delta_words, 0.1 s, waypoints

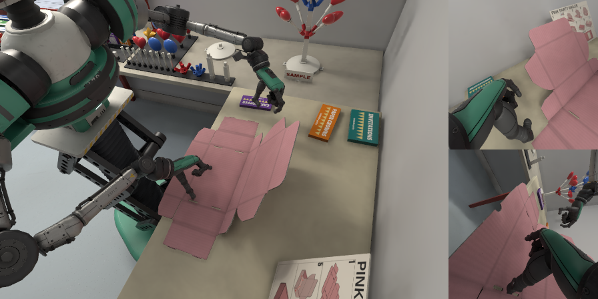R -158 744 447, 51 82 -25, 43 1 90, 72, tips 15 -12 123, 16 105 124, 6 43 74, -10 40 66, -22 39 60. L 73 661 666, -19 90 -39, -77 10 63, 35, tips 15 -13 111, 15 -82 114, 6 -43 74, -10 -40 66, -21 -39 60. Base. Camera 773, -9 79 61, 99 11 0

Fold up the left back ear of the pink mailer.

R left 4 down 20 near 9 tipaway 0 close 1t500501501i500501500m500500500r500500500l500500500 L left 16 down 26 away 3 tipnear 5 ccw 6 tipleft 6 close 4t500499500i500501500m500500500r500500501l500499500 B499499500
